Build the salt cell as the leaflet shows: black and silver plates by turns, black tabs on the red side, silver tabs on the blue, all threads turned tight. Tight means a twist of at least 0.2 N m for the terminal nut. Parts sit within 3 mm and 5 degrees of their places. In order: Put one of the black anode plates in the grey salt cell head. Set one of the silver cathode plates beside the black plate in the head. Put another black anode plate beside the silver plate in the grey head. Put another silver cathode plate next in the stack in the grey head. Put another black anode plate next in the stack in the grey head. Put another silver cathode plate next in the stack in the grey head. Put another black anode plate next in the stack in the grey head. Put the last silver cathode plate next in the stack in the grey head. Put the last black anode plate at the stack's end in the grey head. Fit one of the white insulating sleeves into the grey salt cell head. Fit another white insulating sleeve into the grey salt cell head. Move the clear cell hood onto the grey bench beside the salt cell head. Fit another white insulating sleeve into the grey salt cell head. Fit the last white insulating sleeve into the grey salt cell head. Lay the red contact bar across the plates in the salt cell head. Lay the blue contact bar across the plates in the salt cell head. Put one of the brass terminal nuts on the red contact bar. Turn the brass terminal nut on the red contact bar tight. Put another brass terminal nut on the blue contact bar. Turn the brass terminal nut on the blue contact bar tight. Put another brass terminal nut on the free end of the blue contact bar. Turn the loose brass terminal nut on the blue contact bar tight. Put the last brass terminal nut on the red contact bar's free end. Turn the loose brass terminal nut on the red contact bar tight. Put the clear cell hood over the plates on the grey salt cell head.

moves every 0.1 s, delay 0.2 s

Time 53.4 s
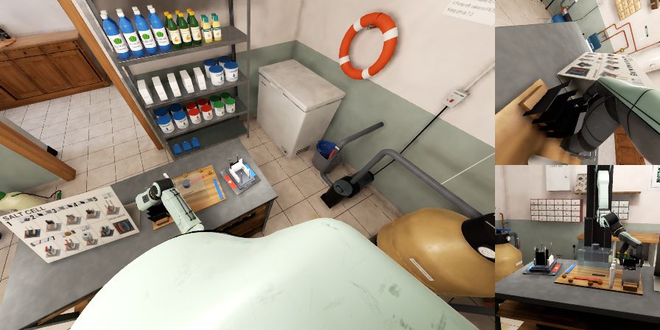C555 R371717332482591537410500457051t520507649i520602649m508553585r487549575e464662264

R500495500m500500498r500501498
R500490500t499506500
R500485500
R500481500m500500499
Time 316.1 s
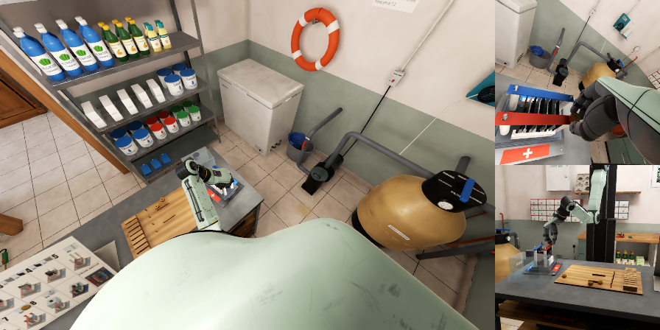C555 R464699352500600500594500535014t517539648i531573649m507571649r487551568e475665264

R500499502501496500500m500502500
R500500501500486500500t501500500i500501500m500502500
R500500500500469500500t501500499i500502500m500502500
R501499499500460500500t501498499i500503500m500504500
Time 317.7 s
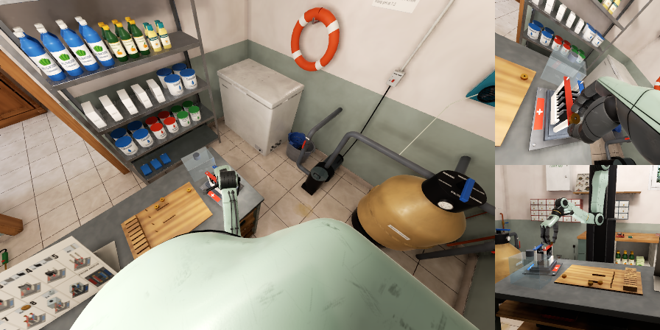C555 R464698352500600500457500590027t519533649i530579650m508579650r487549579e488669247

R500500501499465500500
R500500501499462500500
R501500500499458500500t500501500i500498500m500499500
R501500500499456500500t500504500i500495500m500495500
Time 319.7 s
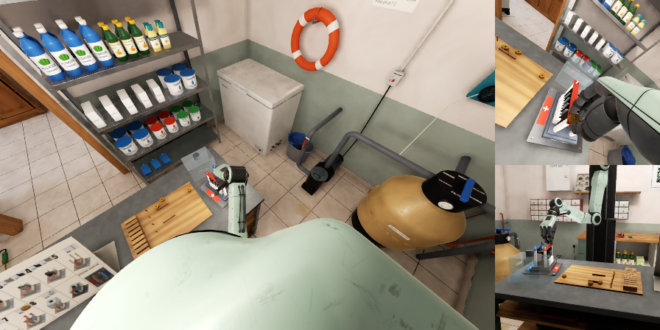C555 R464698352500600499452501588010t512541647i531572650m507568648r487549570e487669246

R498499500500532499500t518530488r500502498
R498499500500523500500
R499499500500511499500t521528489i496484494m500491496
R499499500500503499500t522527490
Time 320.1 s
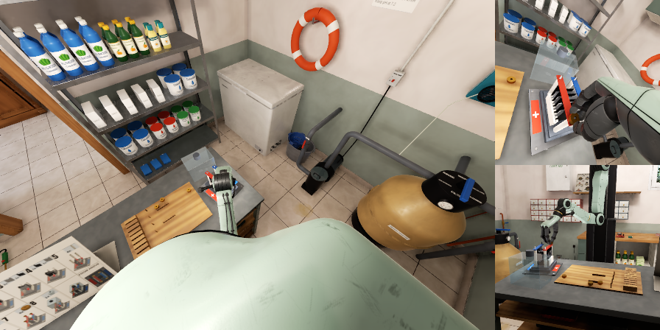C555 R464698352500600500496500600009t509541647i532571650m507569648r487551567e487669242

Rt521526490m501497498
Rt519524491i497482493m501503502
R494500500499508500500t519523492m501505503
R495500500499522500500
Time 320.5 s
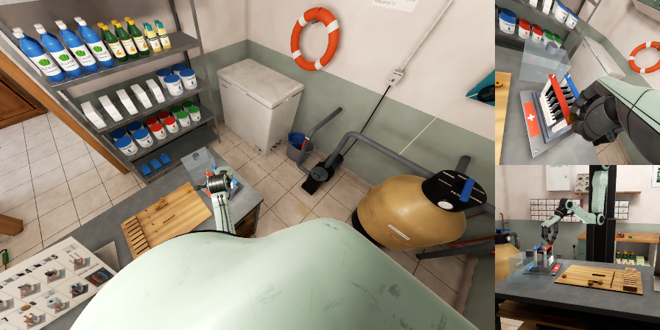C555 R465698352500600501502499600007t513542647i531573651m507562645r487552567e486669242

R495500501499530500500t518522492m500502501
R495500502499527500500t515522492i496482493
R496500502500514500500m500498499
R497500503500504500500t516523491m500496498
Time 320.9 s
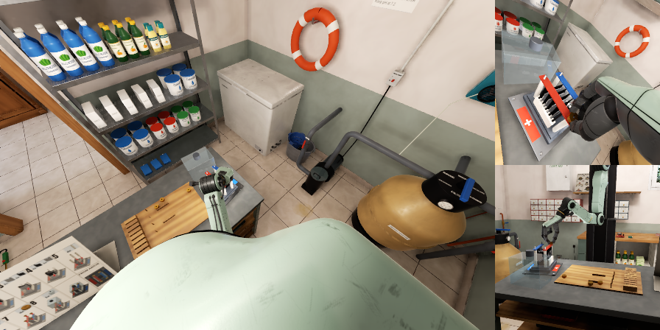C555 R465698352500600501534500594011t517540648i532573651m508567648r487552567e485669246

R497500502499501500500t517525491i495482493
Rt518527489m500496498
Rt519529488i495480492m500495498
R497500502499506500500t519530488
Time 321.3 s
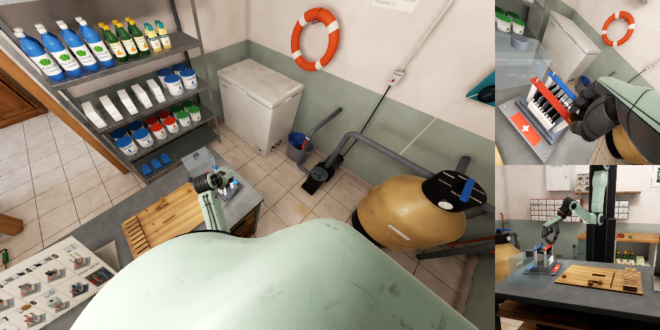C555 R464698352500600501541499591011t515540648i532572650m508567648r487552567e485669246

R497500502499521500500
R497500502499534500500
R496500502499530500500
R496500503499515500500
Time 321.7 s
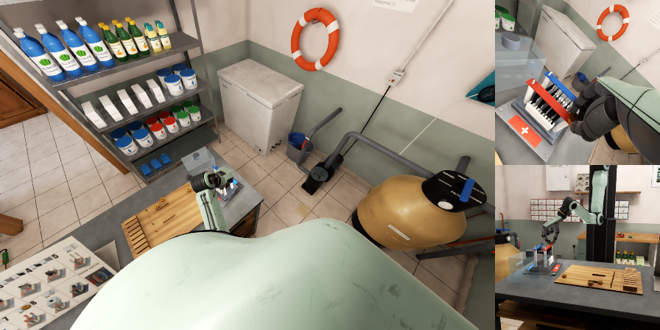C555 R464698352500600500553500585011t515540648i531573650m508567648r487552567e483669249

Rt508526490i498484494m499494496
Rt508525491m500496498
Rm500498499
R496500504500511500500
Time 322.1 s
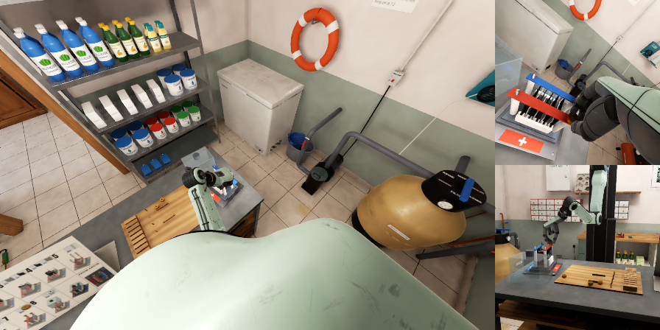C555 R464698352500600500574500567007t513542647i531573650m507562645r487552567e480668255

R496500503500529500500t513524492i497482494m500498500
R495500504499533500500t512522493i497484495m500496499
R496500504499520500500
R496500504499506500500t514517495
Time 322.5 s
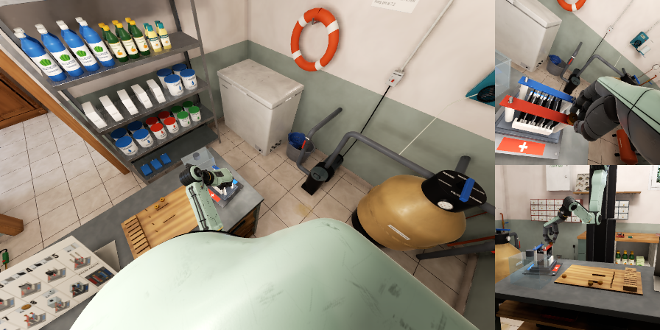C555 R464698352500600501587499550002t509546646i532571650m508563646r487552567e477666259

Rt514513497i497487496m500496499
Rt513507499i497488496m500497499
R496503503499499500500t510502501i498490497m499495498r500500501
R495503503499497500500t508494503i498497498m499500499r500498504
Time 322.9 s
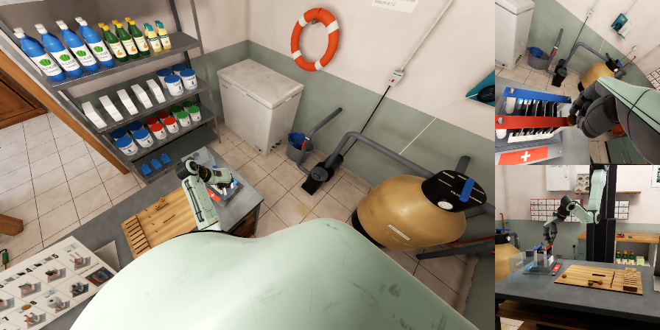C555 R464698352501600501594499534000t509556642i532569650m508567649r487552567e474665264

R495503502499495501500t506484505i500506500m500508500r500498506
R496503502500495501500t506478506i501511500m500510500r500496509
R496504502500489500500t507476506i500509500m500509500r500498508
R497506501499474500500t510477505r500499507
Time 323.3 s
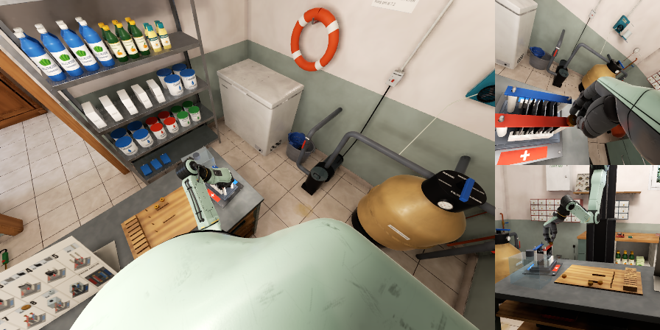C555 R464697352500600500592500538000t508552643i531572650m508572649r487550572e475665263

R498507500499461500500t513479505i499501500
R500502499500459500500t509492502
R501500497500462500500t502503500
R501500498500464500500t498507499
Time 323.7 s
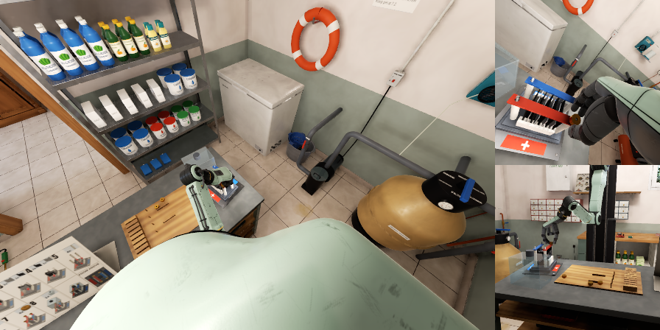C555 R464698352500600500568500573034t520527649i531580650m508579650r487548580e482668251

R500501500500465500500
R499502500500467500500t499503499
R500502499500468500500
R501501499500468500500t500503500i500496500m500497500
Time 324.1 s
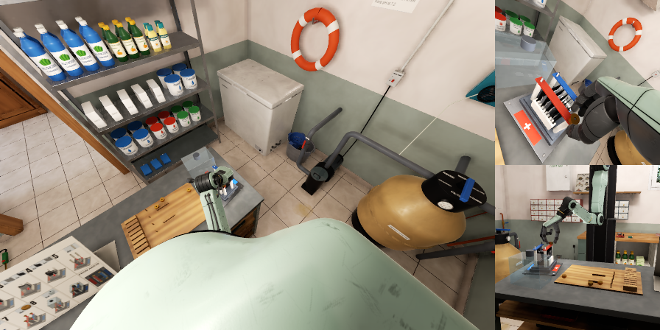C555 R464698352501600500521500598028t520532649i531579650m508579650r487548580e486669244

R501501499500468500500t499504500i500494500m500495500
R500501500499468501500i500494499
R500500500499471501500t500504500i500493500m500495500
R500500501500484500500t500504500i500494500m500495500
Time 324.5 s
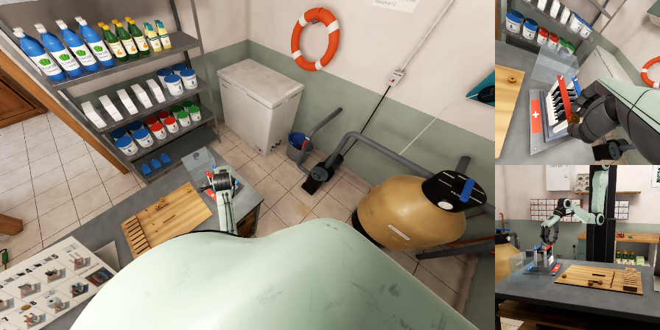C555 R464698352501600501478500598023t520534649i531576650m508577650r487548580e487669243

R500501500500498500500t500499500i499500500m500495500
R500501499500504500500t500502499i499498499m500498500
R500501499500506500500t501515496i498492497m500495497r500500498
R500501499499515500500t502526492i498485496m499490495r500500496
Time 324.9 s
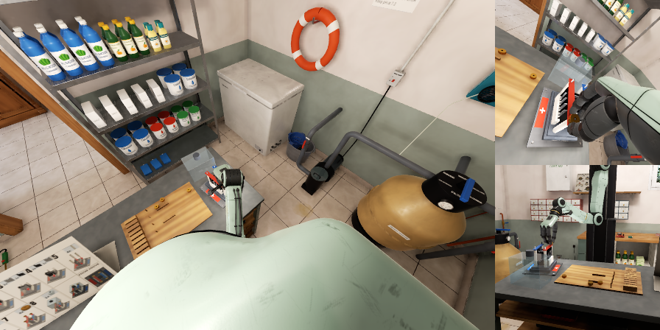C555 R464698352500600500455500589018t520535649i531571651m508572650r487548580e488669246

R500501500499526500500t504535487i497481493m499485492
R500500500500530500500t504530489i497483494m499486494r500500496
R500500500501531500500t506533487i496482493m500486493r500500497
R500500500500531500500r500500497
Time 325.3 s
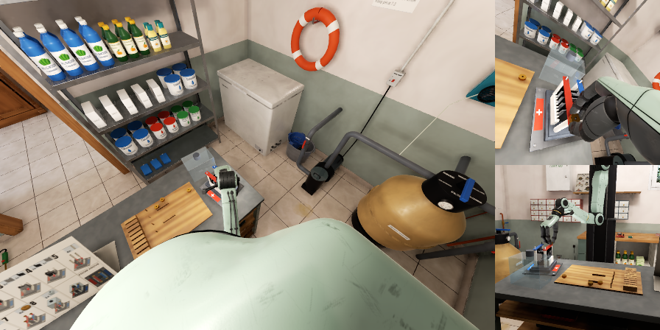C555 R464698352500600499483501599012t517538648i531569650m507570649r487548576e487669243

R501500500500532499500t511532488i497484494r500500497
R502500500500533499500t514530489i497486494r500501497
R502500500500523500500t517528490i497488495r500501497
R503499499499510500500t519527490i496491495r500501497
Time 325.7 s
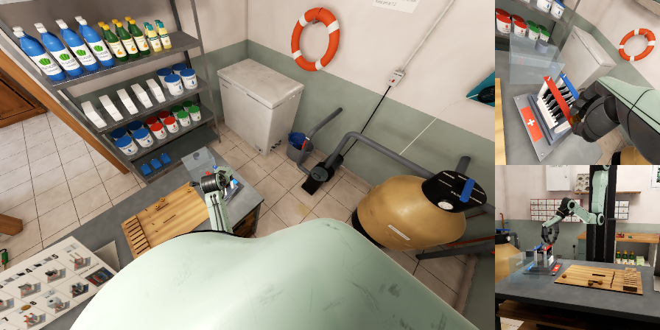C555 R464698352500600500524500597011t510540647i531566650m509572650r487548573e486669244

R503499499t521526491i497492496r500501497
Rt521525491
Rt522526491r500502498
R503500500500513500500t522527490i496490496
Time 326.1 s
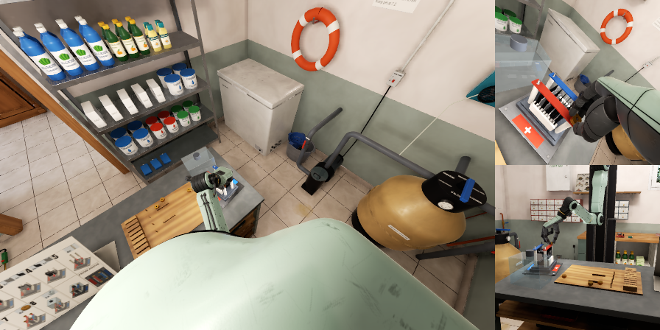C555 R464698352500600500544500590010t509540647i532565649m509574650r487550569e485669247

R503500500500529500500
R503500500499535500500t523528490m498481492
R503500499499525500500
Rt503522491i497490495m497479489
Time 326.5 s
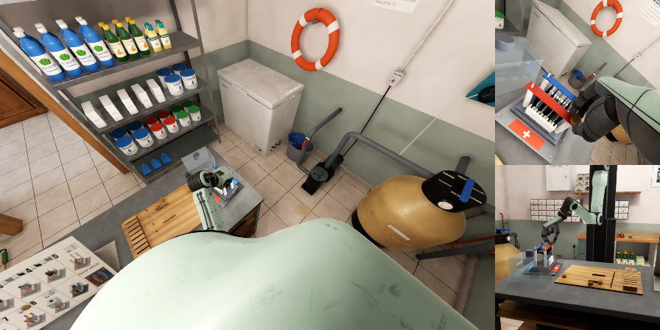C555 R463698353500600501565499576012t520540648i531566649m509575650r487551567e481668253

Rt490512494i499491496m498487494
R498499494t488509497i499488496m499489495
Rt490507498
Rt489500501i498492497m500497499r500499502
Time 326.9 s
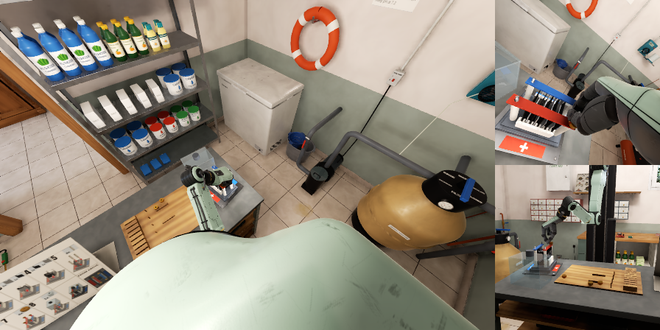C555 R464698353500600501576499565000t536559641i530566649m506565647r487552567e478667255

Rt487485505i499503499m501506501r500497507
Rt485474506i500509499m501514502r500498508
Rt485473507i501511500m501515502r500499507
R500503496t488474506i501511501m501513502r500500507
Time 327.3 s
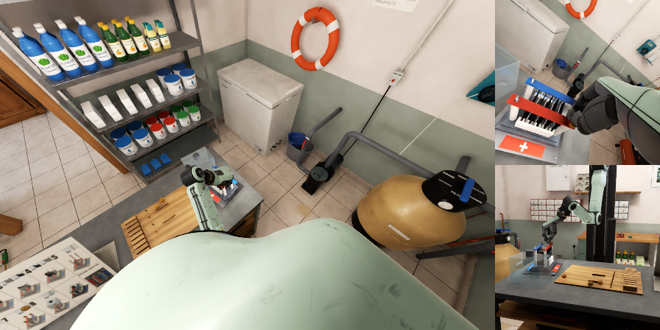C555 R464698353500600501577499564000t535557642i530569649m507569648r487549572e479667255

Rt487481503i500506501m501505501r500499505
Rt494494500m501500500
R500500501t498501500m500498500
Rt502504500
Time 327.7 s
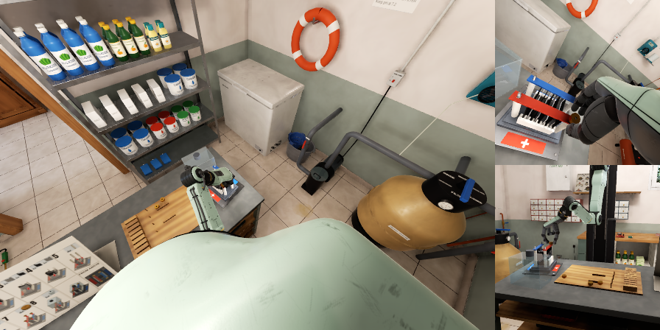C555 R464698352500600500576500565036t519527649i531581650m508583650r487548580e479667255

Rt502504500
hold
hold
R500484500500498500500t500499500i500501500m500501500
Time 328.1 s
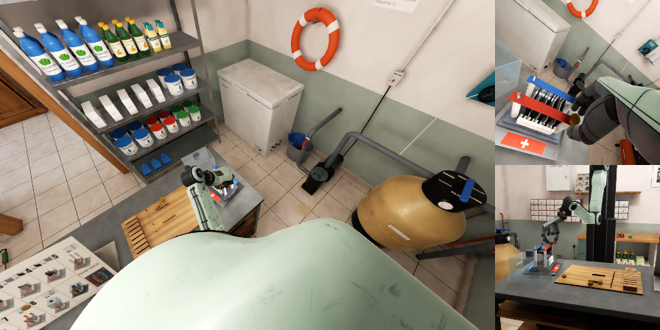C555 R464698352500600500576500565032t519530649i531581650m508581650r487548580e480667255

R496468500500495500500t500496500i500504500m500504500
R483467502499490500500
R469476505499485500500
R458489507500482500500
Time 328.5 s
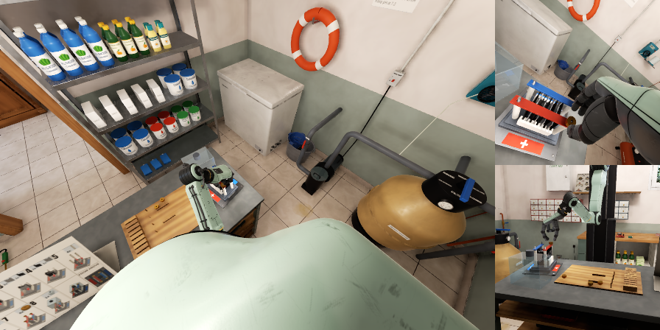C555 R463691352500600501574500568033t519530649i531582650m508583650r487548580e478667257

R451500508500481500500
R449504508500481500500
R450505508500481500500
R450506508500482501500
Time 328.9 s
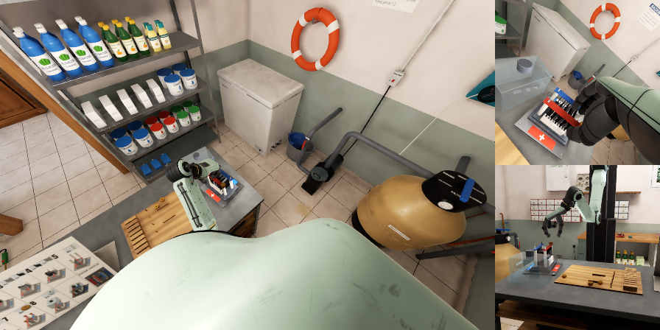C555 R443685355501600500551500586039t519527649i531585650m508585650r487548580e472665262

R450509508500482501500
R452516508500481501500
R457525507500481501500
R466535505501481502500
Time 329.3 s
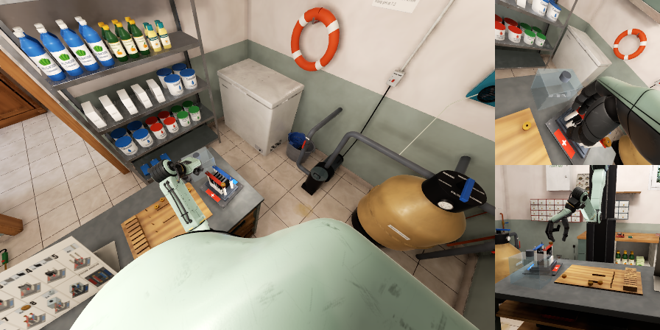C555 R424688358501600500528500596039t519527649i531585650m508585650r487548580e467663265

R476543504501481502500
R488545502500483501500
R496545500500484501500
R499541500501486502500
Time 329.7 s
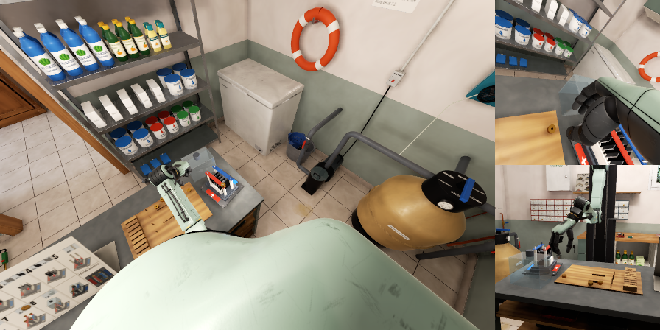C555 R408702361501600500499500600039t519527649i531585650m508585650r487548580e465662266

R501535500501488502500
R502521499500493501500
hold
hold
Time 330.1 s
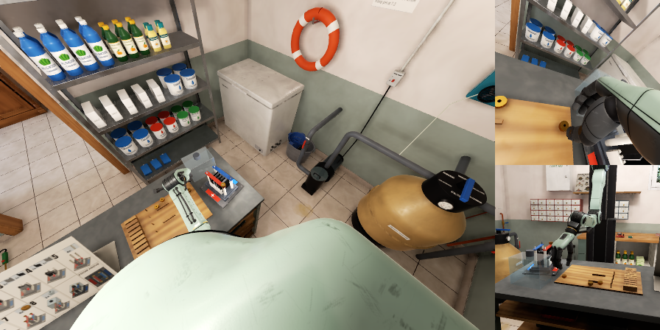C555 R406720361501600500477500597039t519527649i531585650m508585650r487548580e468664264

hold
hold
R500508500
R499515499
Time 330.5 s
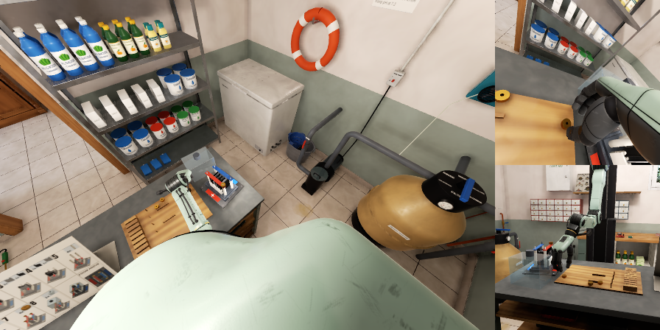C555 R407721361500600500475500597039t519527649i531585650m508585650r487548580e469664264

R499518499
R500517500
R500515500
R501512500
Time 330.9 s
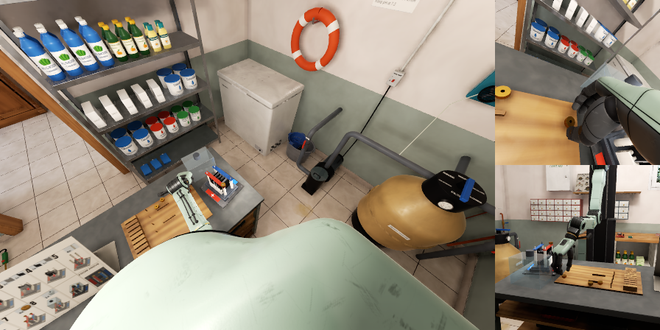C555 R406727361500600499475501597039t519527649i531585650m508585650r487548580e469664264

R501507500
R500502500
hold
Rt501504500i500498500m500497500
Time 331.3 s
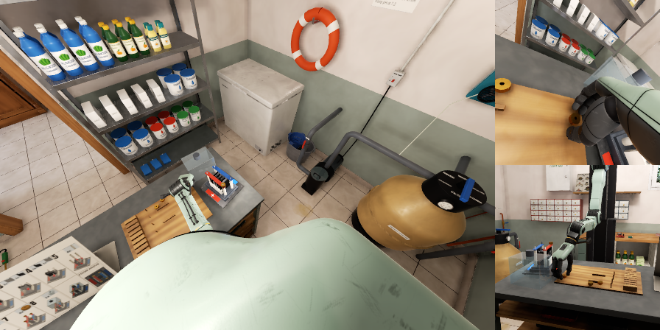C555 R406732361500600500475500597039t519527649i531585650m508585650r487548580e468664264

Rt501507500i500494500m500494500
hold
Rt500506500i500494500m500494500
Rt500505500i500494500m500494500
Ri500494500m500494500
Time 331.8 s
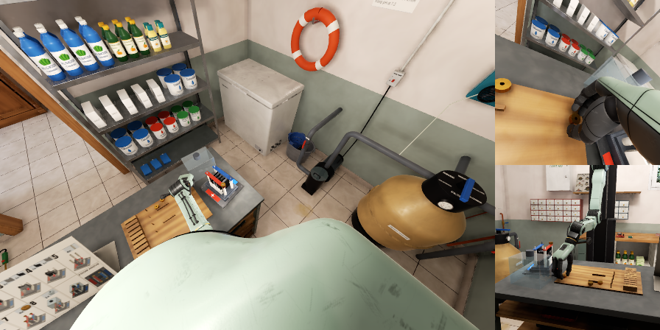C555 R406732361500600500475500597029t520533649i531580650m508580650r487548580e468664264

Rt500505500i500494500m500494500
Rt499500500i500499500m500494500
Rm500497499
Rt500505498i500496498r500500499
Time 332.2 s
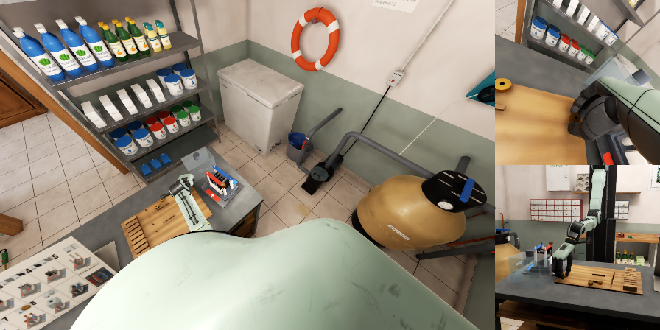C555 R406732361500600500475500597018t520537649i531574651m508573651r487548580e468664264

Rt501509498r500500497
Rt501507498i500497499r500500496
hold
Ri499497500m500497499r500500496
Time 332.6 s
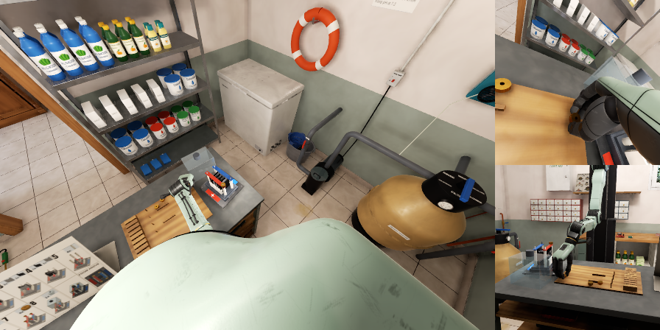C555 R406732361500600500475500597016t520537649i531573650m508572650r487548578e468664264

Rt500506499
Ri499496499r500501497
Rr500501497
R500498500
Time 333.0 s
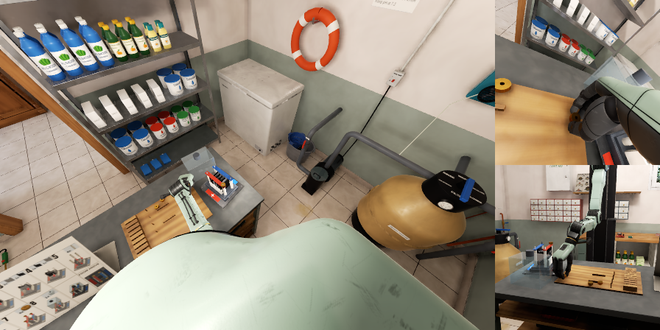C555 R406732361500600500475500597016t520538649i531573650m508572650r487548574e468664264

R500489500500498500500t501507498r500501498
R500479500500497500500r500501498
R500473500500495500500i499496499
R501470500500493500500r500501499
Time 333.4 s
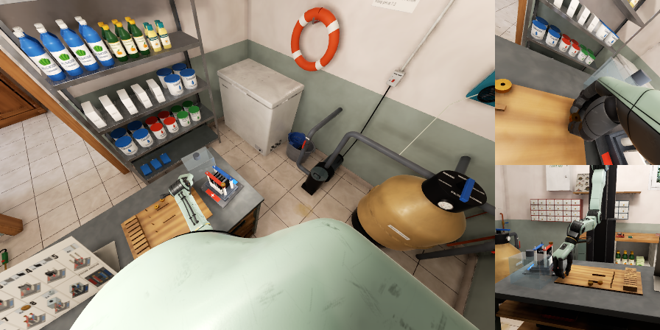C555 R406730361500600500474500597016t520538649i531573650m508572650r487549571e469664264

R503465501500492500500t500508498i499495499m500496498r500501499
R506462501500490500500r500501498
R515460500500489500500
R524461500499488500500
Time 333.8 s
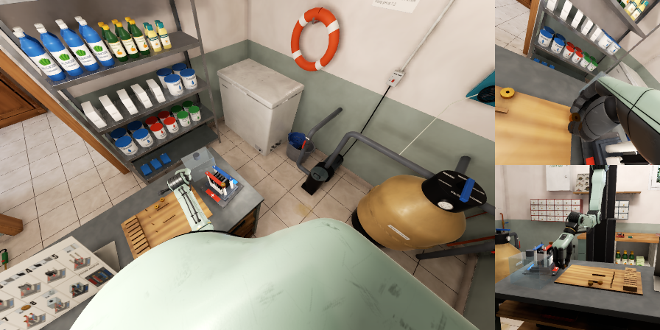C555 R407714361500600501463500593016t520538649i531573650m508572650r487551569e471664263

R535467501499487500500
R544475502499487500500
R549483502499487500500
R551489503499487500500
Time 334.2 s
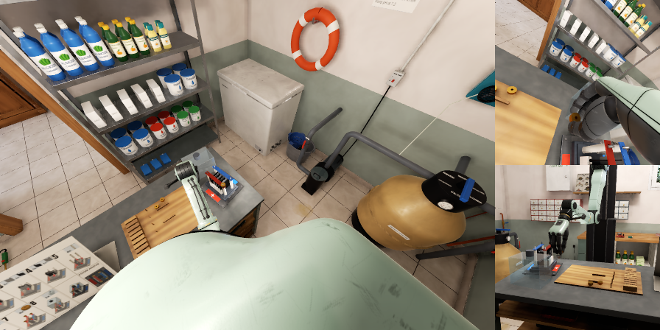C555 R420699361500600501446499584015t520538649i531573650m509572650r487551568e477665263

R552493502499487499500
R553494502499487499500
R552495502499488499500
R551495502499488500500
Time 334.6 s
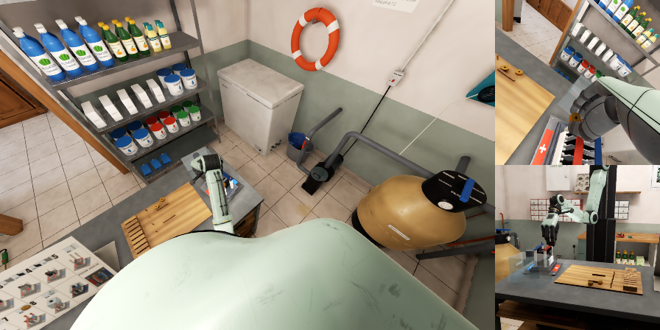C555 R439694362500600501432499573015t520538649i531573650m509572650r487551568e482665264

R548495502499488500500
R544495502499489499500
R536499501499492499500
R527504501499494499500
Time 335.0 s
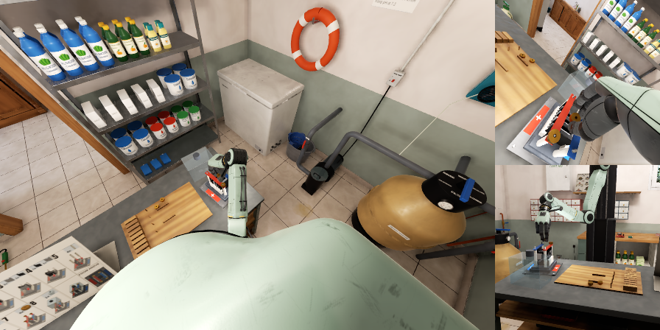C555 R463691363499600501418499558015t520538649i531573650m509572650r487551568e490664270

R515504501
R505501500500499500500
R500500500
hold
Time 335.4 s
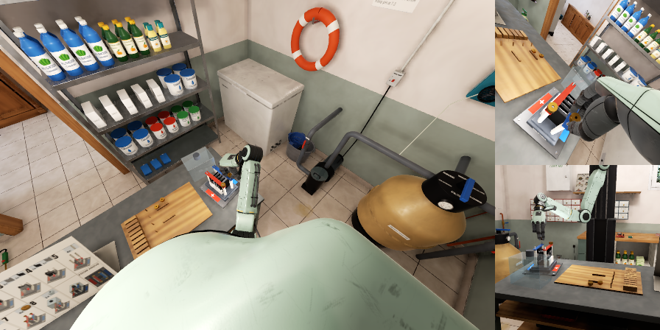C555 R473692363500600500414500551015t520538649i531573650m509572650r487551568e493663271

hold
R500505500
R500509500
R499508500
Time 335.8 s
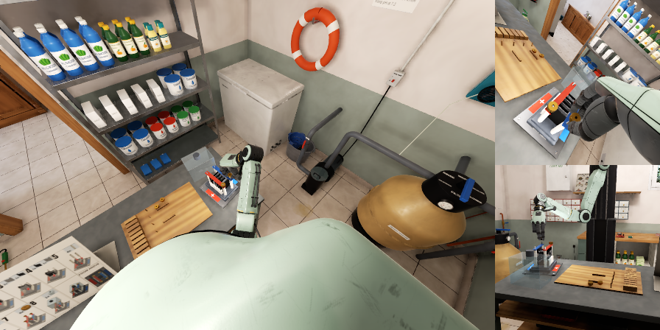C555 R473692363500600500414500551015t520538649i531573650m509572650r487551568e493663271

R499505500
R500502499
R501501498
R501501499
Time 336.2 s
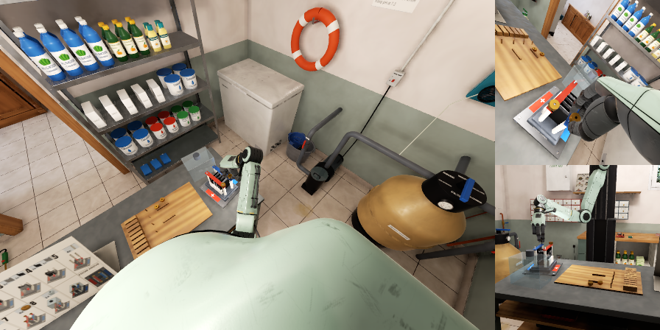C555 R473695363500600500414500551015t520538649i531573650m509572650r487551568e493663271

R501501501
R500503501
R499504500
hold
